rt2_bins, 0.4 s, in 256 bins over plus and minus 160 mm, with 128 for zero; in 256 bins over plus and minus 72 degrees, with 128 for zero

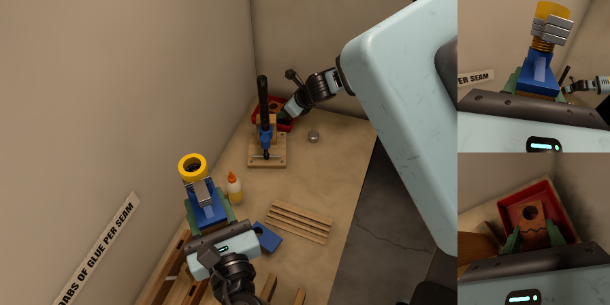R 680 -386 37, 64 -1 -77, -1 -100 0, 48. L 511 143 376, 83 -56 0, -56 -83 1, 46. Base. Camera 238 327 903, 45 -43 -78, -80 -58 -13

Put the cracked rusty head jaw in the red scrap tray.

0 129 128 124 128 128 128 171 128 128 128 128 128 128 177 128 128 128
